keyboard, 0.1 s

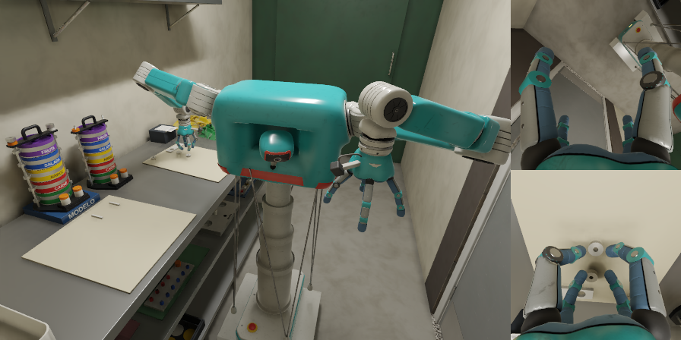R -360 633 1430, 0 100 0, -90 0 -44, 40, tips 0 -27 123, 27 0 123, 0 27 124, -27 0 123. L 225 356 507, 0 100 0, -95 0 32, 126, tips 0 73 123, 73 0 123, 0 -73 123, -73 0 123. Base. Camera 696, 0 47 88, 100 0 0

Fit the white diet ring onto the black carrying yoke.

R> f10
